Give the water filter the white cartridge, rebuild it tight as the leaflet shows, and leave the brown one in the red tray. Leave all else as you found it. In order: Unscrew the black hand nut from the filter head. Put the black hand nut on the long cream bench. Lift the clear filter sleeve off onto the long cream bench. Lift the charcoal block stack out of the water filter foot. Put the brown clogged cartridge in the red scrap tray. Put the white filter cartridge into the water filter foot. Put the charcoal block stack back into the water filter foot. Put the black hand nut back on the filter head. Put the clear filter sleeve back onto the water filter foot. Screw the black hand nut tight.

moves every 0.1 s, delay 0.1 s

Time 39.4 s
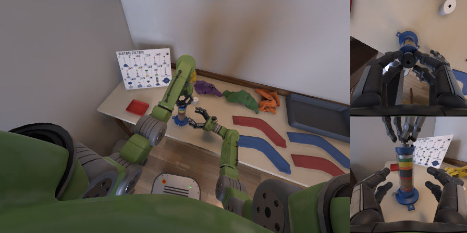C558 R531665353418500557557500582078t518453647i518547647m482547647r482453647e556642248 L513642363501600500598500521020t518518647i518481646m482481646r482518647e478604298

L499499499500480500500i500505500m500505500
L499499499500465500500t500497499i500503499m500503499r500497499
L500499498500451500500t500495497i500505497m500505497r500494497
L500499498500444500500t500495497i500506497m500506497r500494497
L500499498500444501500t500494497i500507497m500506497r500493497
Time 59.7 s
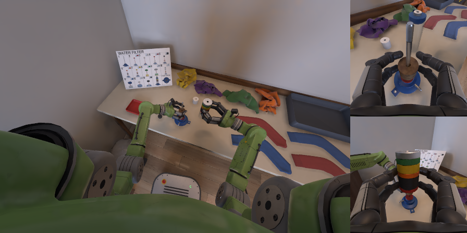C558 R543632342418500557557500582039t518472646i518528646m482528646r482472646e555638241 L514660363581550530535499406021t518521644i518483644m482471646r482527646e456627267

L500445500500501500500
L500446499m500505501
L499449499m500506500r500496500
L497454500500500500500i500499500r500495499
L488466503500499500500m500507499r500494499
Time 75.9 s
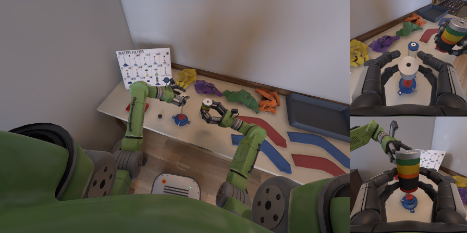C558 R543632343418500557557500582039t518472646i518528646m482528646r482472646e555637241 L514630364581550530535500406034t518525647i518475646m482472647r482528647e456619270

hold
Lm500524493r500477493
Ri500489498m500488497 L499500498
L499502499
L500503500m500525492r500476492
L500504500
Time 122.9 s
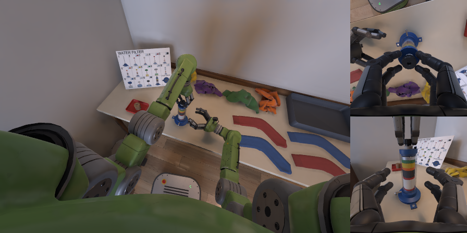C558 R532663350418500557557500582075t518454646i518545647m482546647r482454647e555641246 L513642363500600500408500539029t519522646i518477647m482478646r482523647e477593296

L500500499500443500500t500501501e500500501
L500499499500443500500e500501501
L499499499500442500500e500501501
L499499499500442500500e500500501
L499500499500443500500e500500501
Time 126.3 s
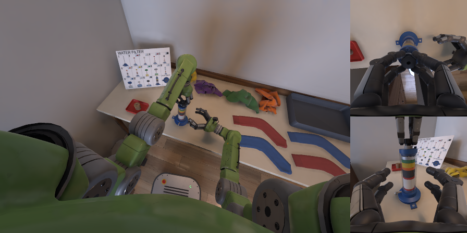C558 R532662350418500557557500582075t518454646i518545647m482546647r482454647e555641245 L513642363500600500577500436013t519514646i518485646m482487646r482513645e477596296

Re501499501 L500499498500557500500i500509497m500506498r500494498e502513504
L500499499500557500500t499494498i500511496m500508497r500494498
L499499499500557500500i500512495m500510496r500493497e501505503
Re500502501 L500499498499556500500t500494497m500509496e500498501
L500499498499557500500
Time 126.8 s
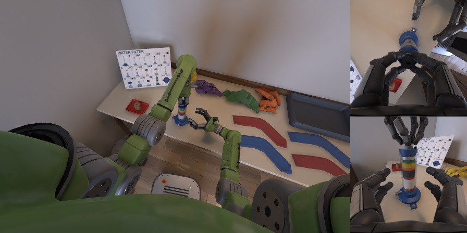C558 R532662350418500557557500582075t518454646i518545647m482546647r482454647e555641245 L513642363500600501483500401011t519513646i518486646m482487645r482511645e478600297

L500499498500556500500e500499501
Re500500501 L500499498500556499500e500496500
L500499497500557500500
L500499497500557500500e501501502
L500499498500557500500
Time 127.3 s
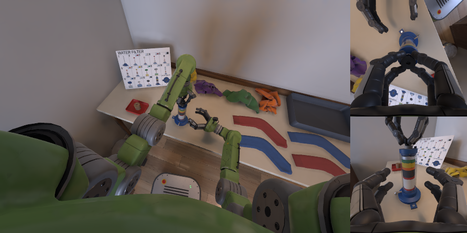C558 R532662350418500557557500582075t518454646i518545647m482546647r482454647e555640245 L513642363500600500407500464010t519513645i518486646m482487645r482511644e478600297

L500499497500556500500e501500503
Re500501501 L500499497500556500500e501498501
L499499497500557500500
L499498497500557500500e500500502
L499499498500556500500e500498502
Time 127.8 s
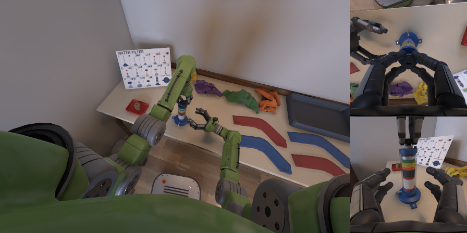C558 R532663350418500557557500582075t518454646i518545647m482546647r482454647e555641245 L513642363500600500422500562009t519513645i518488645m482488645r482512645e478601297

L499499498500557500500e500499502
L499498498500557500500e500500502
L499499498500557500500e500499502
L499499498500556500500e500500501
L499498498500556500500e500500501
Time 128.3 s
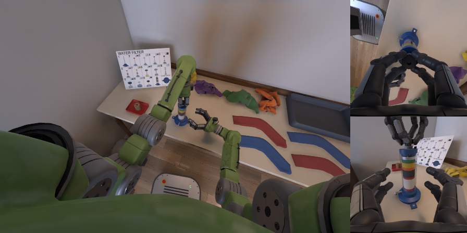C558 R532663350418500557557500582075t518454646i518545647m482546647r482454647e555641245 L513643363500600500514500599009t519513645i518488645m482488645r482512645e478601297

L499499498500557500500e500500501
L499499498500557500500
L499498498500557500500
L499499498500553499500
L500499498500533499500
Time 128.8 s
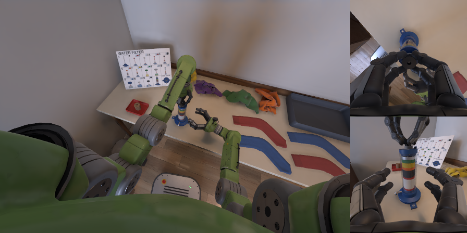C558 R532663350418500557557500582075t518454646i518545647m482546647r482454647e555641245 L513643363499600500592501539009t519513645i518488645m482489645r482512645e478604298

L500498498500512500500
hold
hold
L500499498500500500500
hold
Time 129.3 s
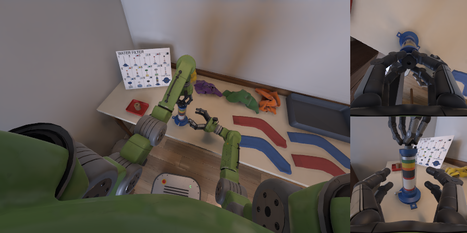C558 R532663350418500557557500582075t518454646i518545647m482546647r482454647e555641245 L513643363500600500598500519009t519513645i518488645m482489645r482512645e478604298

hold
hold
L499499498500498500500t499494498i500508497m500506498
L499498498500497500500t499499499i500502498m500501499r500499499
L500498498500493500500t499506501i500494501m500493502r500506502
L500499498501486500500t499509501i500490501m500489502r500510502
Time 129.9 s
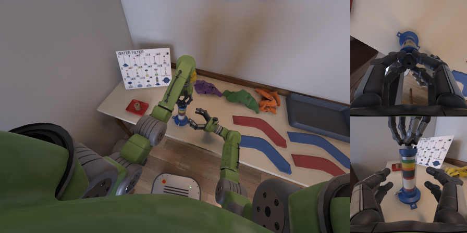C558 R532663350418500557557500582075t518454646i518545647m482546647r482454647e555641245 L513643363500600500597500523012t519515645i518486645m482487645r482513645e478604298

L499499498501469500500t499509501i500490502m500489502r500511502
L499499498500452500500t500505501i500491501m500493501r500507501
L499499500500443500500i500497500m500497500r500503500
L499500500500441500500
L499499499500441500500t500499500i500501500
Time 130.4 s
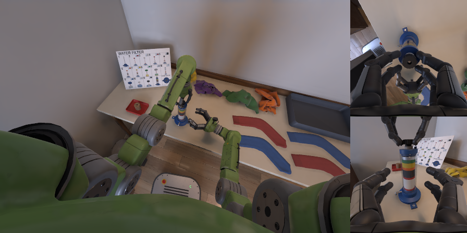C558 R532663350418500557557500582075t518454646i518545647m482546647r482454647e555641246 L513643363500600500548500587031t519523647i518476646m482477647r482523646e478599297

L499499499500441500500
L499499499500442500500m500501500
L499499499500442500500
L500499499500441500500e500494500
L500499499500441500500e500498501
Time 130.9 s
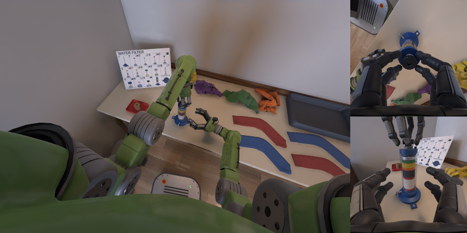C558 R532663350418500557557500582075t518454646i518545647m482546647r482454647e555641246 L513642363500600500446500584029t518522647i518477647m482478647r482523646e477593296

L499499499500442500500e501500501
L499499499500441500500e500500501
L499500499500441500500e500500501
L500499499500441500500e501500501
L499499499500441500500e501501501
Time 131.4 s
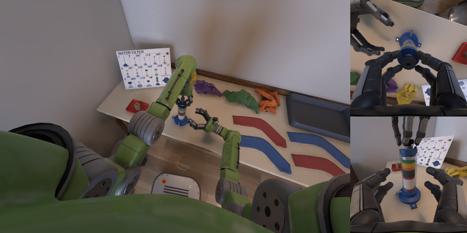C558 R532663350418500557557500582075t518454646i518545647m482546647r482454647e555641246 L513643363500600500400500492029t518522647i518477647m482478647r482523646e477593296

L499499499500442500500e500500501
L499499499500442500500e500499501
L499499499500442500500e501501501
L499500499500441500500e501501501
L500499499500441500500e501499501
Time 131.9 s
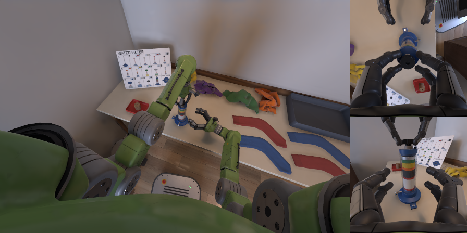C558 R532663350418500557557500582075t518454646i518545647m482546647r482454647e555641246 L513642363500600500460500408029t518522647i518477647m482478647r482523646e477593296

L500499499500441500500e501499501
L499500499500441500500e500501501
L499500499500441500500e500501500
L499499499501442500500e500500501
L499499499501442500500e501500501
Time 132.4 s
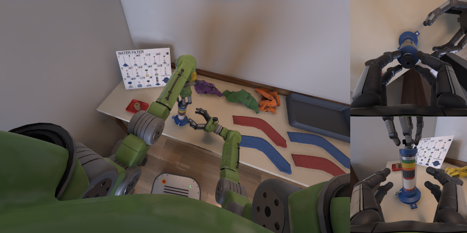C558 R532663350418500557557500582075t518454646i518545647m482546647r482454647e555641246 L513643363500600500562500421029t518522647i518477647m482478647r482523646e477593296

L499499499500445500500e501500501
L500499499500464500500
hold
hold
hold
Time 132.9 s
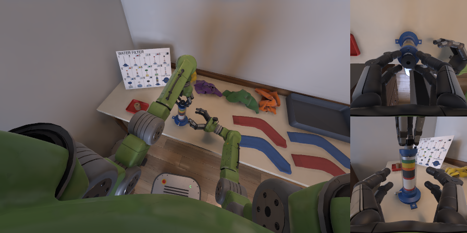C558 R532663350418500557557500582075t518454646i518545647m482546647r482454647e555641246 L513642363500600500593500463029t518522647i518477647m482478647r482523646e477593296

Lt500494500i500505500m500505500r500495500
L499500499500501500500i500510500r500490500
L499500499500502500500i500505500m500505500r500494500
L499500499500502500500t500495500i500505500m500505500r500495500
L499499499500503500500i500501500m500505500r500497500
L499499498500504500500t500495498i500508498m500506498r500493498
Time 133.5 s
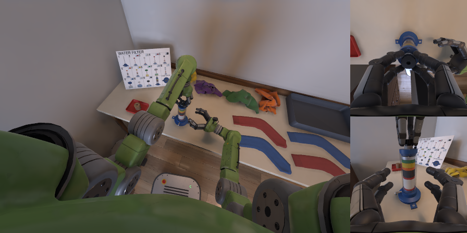C558 R532663350418500557557500582075t518454646i518545647m482546647r482454647e555641246 L513643363500600500592500460016t518515647i518483647m482485647r482515646e477593296

L499499498500510500500t500493496i500512495m500509496r500490496
L499500499500519500500t500494497
L499499499500536500500t500493497i500513495m500508497r500492497
Re500499501 L500498499500551500500t499491496i500515494m500509496r500490496e502512503
L500499498500559500500t499490496i500517493m500510496r500489495
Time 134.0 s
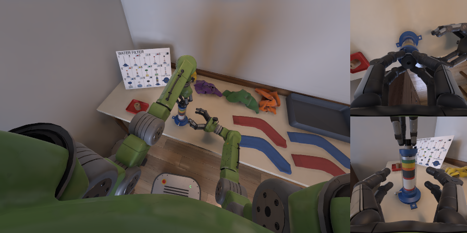C558 R532663350418500557557500582075t518454646i518545647m482546647r482454647e555641245 L513643363499600500560500420012t519513646i518485646m482489645r482510645e477596296

L500499498500560499500t499488495i500520491m500512494r500488494
L500498498500560499500t499487495i500522490m500514494r500486494
L500498498500560500500t499487494i500523489m500515493r500486493
L501498498500560500500e502502503
L501498498500560500500i500524489r500487494
